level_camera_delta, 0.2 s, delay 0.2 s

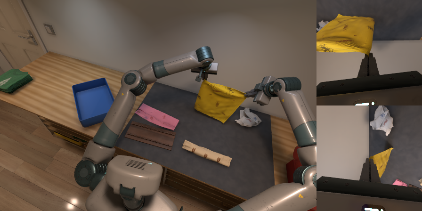R 506 620 657, -2 78 63, -43 56 -71, 2. L 295 616 787, 30 83 47, -93 15 33, 3. Base. Camera 1820, 3 74 67, 100 -3 0

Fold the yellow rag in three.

R502490503500501499498 L504517501498495497497 B500500500
